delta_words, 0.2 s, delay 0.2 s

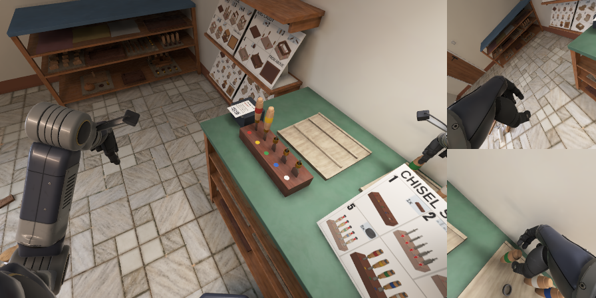R 684 568 448, 0 100 0, 80 0 60, 37, tips 15 21 124, 24 73 125, 6 73 125, -10 40 66, -21 39 60. L -290 446 362, 0 100 0, 38 0 -92, 17, tips 15 -25 125, 15 -69 126, 6 -43 74, -10 -41 66, -21 -39 59. Base. Camera 689, 0 76 65, 100 0 0

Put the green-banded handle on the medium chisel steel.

R down 20 away 1 tipaway 0 close 15t500508500i500491500m500493500r500500500l500500500 L right 0t500501500i500500500m500500500r500500500l500500500 B500500500
